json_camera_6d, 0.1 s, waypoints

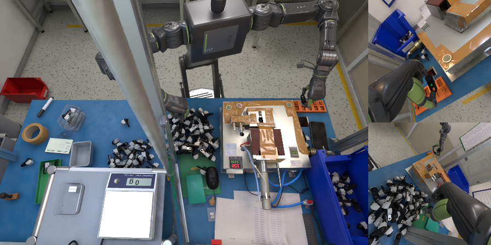R -20 -28 871, 7 59 80, 98 -17 4, 5, tips 15 32 124, 15 61 125, 6 44 74, -10 40 66, -22 39 60. L 608 -114 1053, 4 36 93, 7 -93 36, 32, tips 15 -13 111, 16 -75 107, 6 -45 62, -10 -43 56, -21 -42 51. Base. Camera 1014, -3 -41 -91
{"right": {"position": [-0.020, -0.028, 0.871], "rotation": [-0.163, -0.786, 0.597, 0.984, -0.172, 0.042], "gripper": 0.005, "thumb": [0.015, 0.032, 0.124], "index": [0.015, 0.061, 0.125], "middle": [0.006, 0.044, 0.074], "ring": [-0.010, 0.040, 0.066], "little": [-0.022, 0.039, 0.060]}, "left": {"position": [0.608, -0.114, 1.053], "rotation": [-0.996, -0.055, 0.064, 0.074, -0.931, 0.357], "gripper": 0.032, "thumb": [0.015, -0.013, 0.111], "index": [0.016, -0.075, 0.107], "middle": [0.006, -0.045, 0.062], "ring": [-0.010, -0.043, 0.056], "little": [-0.021, -0.042, 0.051]}, "base": [0.000, 0.000, 0.000]}

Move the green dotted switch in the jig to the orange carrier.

{"right": {"position": [-0.021, -0.028, 0.871], "rotation": [-0.163, -0.786, 0.597, 0.984, -0.172, 0.041], "gripper": 0.006, "thumb": [0.014, 0.032, 0.124], "index": [0.015, 0.062, 0.125], "middle": [0.006, 0.043, 0.074], "ring": [-0.010, 0.040, 0.066], "little": [-0.021, 0.039, 0.060]}, "left": {"position": [0.610, -0.104, 1.076], "rotation": [-0.997, -0.055, 0.061, 0.074, -0.933, 0.353], "gripper": 0.016, "thumb": [0.015, -0.022, 0.109], "index": [0.018, -0.068, 0.106], "middle": [0.006, -0.045, 0.062], "ring": [-0.010, -0.043, 0.056], "little": [-0.021, -0.042, 0.051]}, "base": [0.000, 0.001, 0.000]}
